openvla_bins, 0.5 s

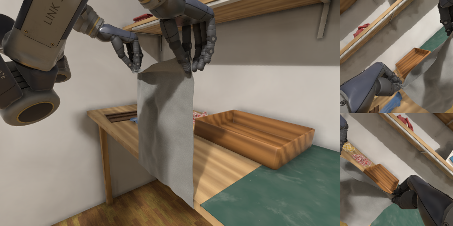R 38 -96 363, 23 84 49, 66 -50 56, 0, tips 15 43 125, 23 51 126, 4 49 126, -13 47 122, -28 49 110. L -105 -137 548, 30 87 39, -85 43 -31, 0, tips 13 -43 125, 23 -53 126, 5 -48 125, -12 -47 122, -27 -49 110. Base. Camera 1070, 1 -96 -27

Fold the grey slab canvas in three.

149 139 147 128 128 127 1 128 128 128 128 128 128 128 128 128 128 128 128 128 128 128 149 139 147 128 128 127 0 128 128 128 128 128 128 128 128 128 128 128 128 128 128 128 128 128 128
